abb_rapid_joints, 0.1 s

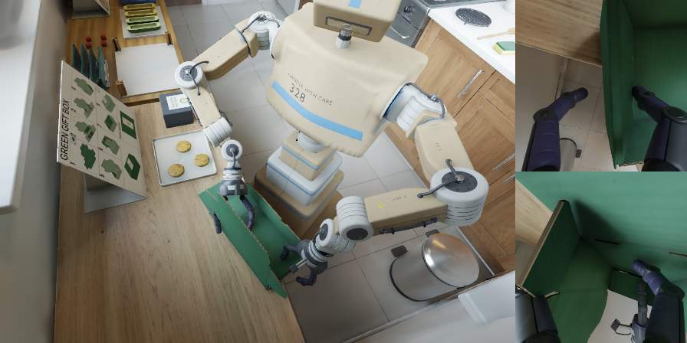R joints 77 18 -101 93 -15 -33 -19, 512 40 780, 57 60 -56, -81 51 -28, 85, tips 0 -51 146, 0 51 147. L joints 109 35 -122 92 -52 5 -134, 495 260 778, 22 -14 -96, -22 -97 9, 58, tips 0 49 146, 0 -26 146. Torso joints 382. Base. Camera 778 284 1608, -47 -33 -82, -65 76 7
T_ROB_R: MoveAbsJ [76.6,17.8,-100.8,93.1,-14.7,-32.9,-19.2], vmax, fine, tool0;
T_ROB_R: g_MoveTo 85.2;
T_ROB_R: Set_thumb [0.0,-51.1,146.0];
T_ROB_R: Set_index [0.0,50.6,146.5];
T_ROB_L: MoveAbsJ [108.8,34.6,-122.0,91.9,-52.2,5.2,-133.6], vmax, fine, tool0;
T_ROB_L: g_MoveTo 58.1;
T_ROB_L: Set_thumb [0.0,49.2,145.9];
T_ROB_L: Set_index [0.0,-25.6,146.4];
Set_torso [381.8];
Set_base [0.0,0.0,0.0];

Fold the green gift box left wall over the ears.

T_ROB_R: MoveAbsJ [76.1,17.6,-101.6,92.5,-14.2,-32.5,-20.3], vmax, fine, tool0;
T_ROB_R: g_MoveTo 90.2;
T_ROB_R: Set_thumb [0.0,-48.7,146.0];
T_ROB_R: Set_index [0.0,57.8,145.9];
T_ROB_L: MoveAbsJ [108.8,34.5,-122.0,91.8,-52.3,5.2,-133.6], vmax, fine, tool0;
T_ROB_L: g_MoveTo 51.9;
T_ROB_L: Set_thumb [0.0,48.2,146.1];
T_ROB_L: Set_index [0.0,-20.6,146.4];
